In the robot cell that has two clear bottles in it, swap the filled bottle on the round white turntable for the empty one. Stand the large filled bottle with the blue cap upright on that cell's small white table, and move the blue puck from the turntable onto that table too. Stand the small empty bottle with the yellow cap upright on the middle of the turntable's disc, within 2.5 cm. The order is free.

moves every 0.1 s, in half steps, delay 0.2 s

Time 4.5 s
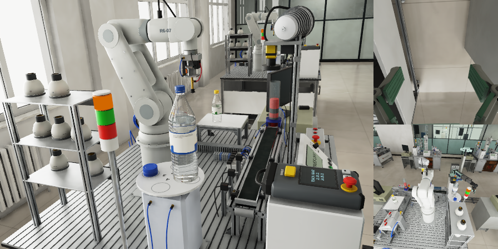C519 R508678351500600500464500407096e533623353

hold
R500492506
R501478517502500504500
R499456537502502507500
R498434555505502510497
R498416572505502513500
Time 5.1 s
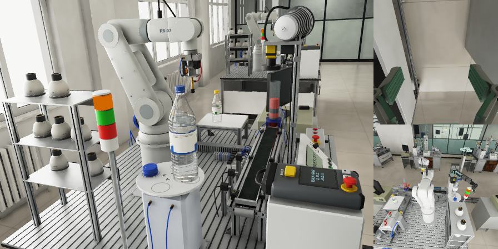C519 R508674354498600501464500407096e534620355

R499404584506502514495
R500398588506504517500
R498396591506504517500
R498394591509504517500
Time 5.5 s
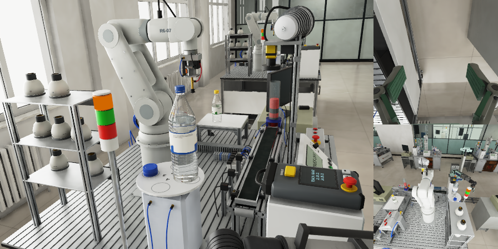C519 R508661365491600503462500407091e537610362

R498394591509504517497
R498394591509504517500
R498394588508504515500
R498394591508504515500
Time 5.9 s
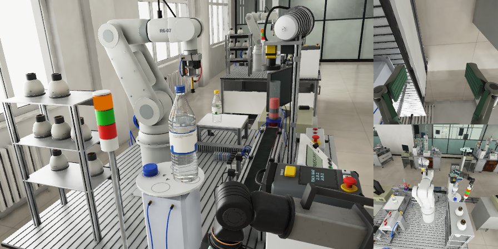C519 R508642381481598508460500408088e542595373

R498394591508504515497
R498394591509502517500
R498394591509502517500
R498396591509504517500
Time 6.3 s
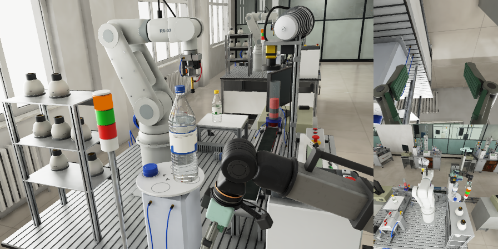C519 R507621399471595513458500409085e546577387

R498394591506504517497
R498394591506504517500
R498394591509504517500
R499394589509504517500
